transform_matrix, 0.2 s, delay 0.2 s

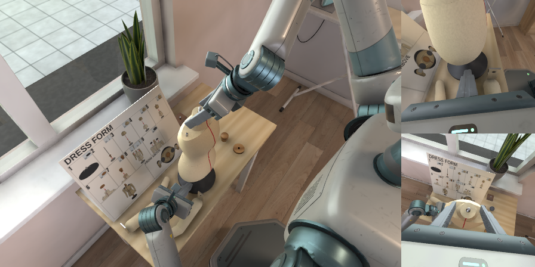R 477 4 385, 52 10 -85, 18 -98 0, 74. L 458 67 29, 13 -75 -65, -99 -17 0, 0. Base. Camera 194 383 948, 34 -48 -81, -79 -62 4
right matrix: 0.832 0.180 0.525 0.477 0.152 -0.984 0.096 0.004 0.534 0.000 -0.846 0.385; gripper: 0.074
left matrix: 0.107 -0.985 0.132 0.458 -0.637 -0.170 -0.752 0.067 0.763 -0.004 -0.646 0.029; gripper: 0.000
base: 0.000 0.000 0.000

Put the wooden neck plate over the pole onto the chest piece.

right matrix: 0.834 0.179 0.522 0.467 0.152 -0.984 0.095 0.002 0.531 0.000 -0.848 0.400; gripper: 0.076
left matrix: 0.113 -0.985 0.128 0.458 -0.648 -0.171 -0.742 0.066 0.753 0.001 -0.658 0.022
